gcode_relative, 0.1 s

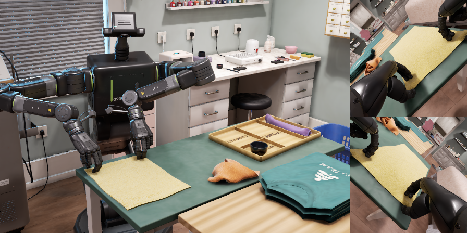R 461 -243 16, 4 2 -100, 90 43 4, 28, tips 15 24 125, 23 66 125, 6 66 125, -10 40 66, -21 39 59. L 414 -48 16, 4 0 -100, -100 -2 -4, 29, tips 15 -24 124, 23 -67 125, 6 -68 125, -10 -40 66, -21 -39 59. Base. Camera 1891 -526 738, -86 37 -34, 39 92 1

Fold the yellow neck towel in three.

T1 G91 G1 X1.1 Y0.6 Z0.0 A0.0 B0.0 C0.0 S18.0
T1 M100 (thumb) 0.1 1.2 0.0
T1 M100 (index) 0.0 -1.3 0.0
T1 M100 (middle) 0.0 -1.3 0.0
T2 G91 G1 X1.5 Y0.4 Z0.2 A0.0 B0.0 C0.0 S20.7
T2 M100 (index) 0.0 1.2 0.0
T2 M100 (middle) 0.0 1.2 0.1
